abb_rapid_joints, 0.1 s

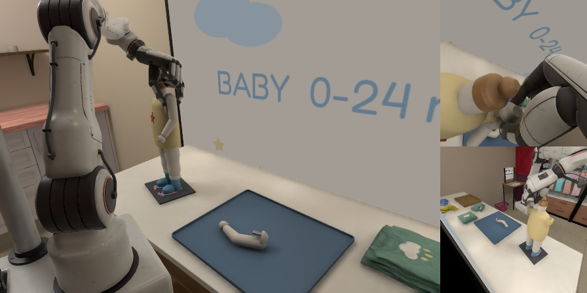R joints -63 22 75 -86 122 34, 439 391 399, -8 -38 -92, 93 -36 7, 14, tips 21 41 176, 22 90 178, 9 64 89, -14 61 79, -31 59 72. Torso joints 567. Base. Camera 40 -557 618, 49 79 -37, 84 -55 -6
MoveAbsJ [-62.7,22.0,75.0,-85.5,122.1,34.4], vmax, fine, tool0;
g_MoveTo 14.2;
Set_thumb [21.2,41.2,176.4];
Set_index [21.5,89.7,178.1];
Set_middle [8.9,63.6,89.5];
Set_ring [-14.3,60.7,79.5];
Set_little [-31.2,59.1,72.2];
Set_torso [566.9];
Set_base [0.0,0.0,0.0];

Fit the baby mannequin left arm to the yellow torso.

MoveAbsJ [-62.6,22.1,75.6,-84.9,121.2,35.4], vmax, fine, tool0;
g_MoveTo 0.0;
Set_thumb [21.8,52.2,173.6];
Set_index [23.0,77.7,175.0];
Set_middle [9.2,63.4,89.7];
Set_ring [-14.7,60.8,79.4];
Set_little [-30.4,58.7,72.7];
Set_base [-0.2,-0.1,0.0];
